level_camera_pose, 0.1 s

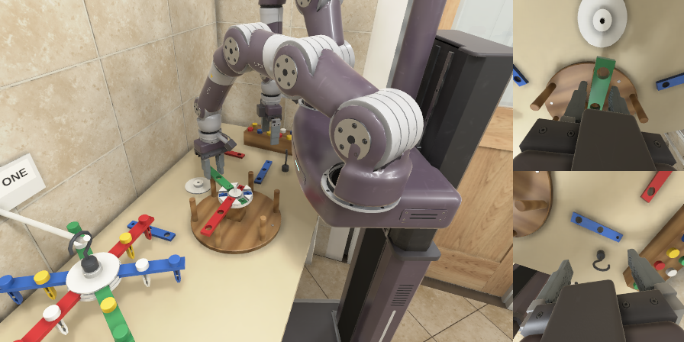R 52 500 968, 0 100 0, -28 0 96, 94. L -134 553 804, 0 100 -1, 79 0 61, 38. Base. Camera 1465, 0 56 83, 100 -1 0
R513625492500600500472500596094 L467638451500600499579500561038 B500500500

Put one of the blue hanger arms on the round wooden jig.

R511625490500600500469500595094 L467636451
